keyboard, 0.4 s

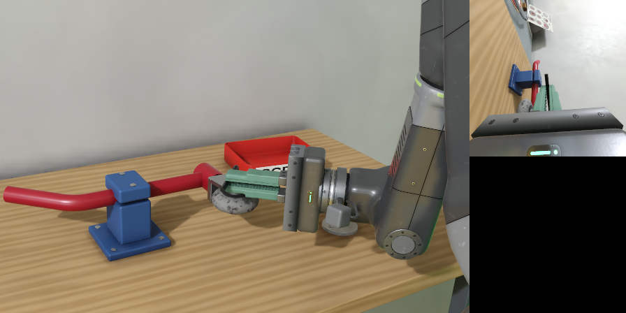R 14 341 753, -98 0 17, 0 -100 1, 6. Base. Camera 476, 2 37 93, 100 -4 0

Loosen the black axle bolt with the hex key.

> d11 w1 q11 x6
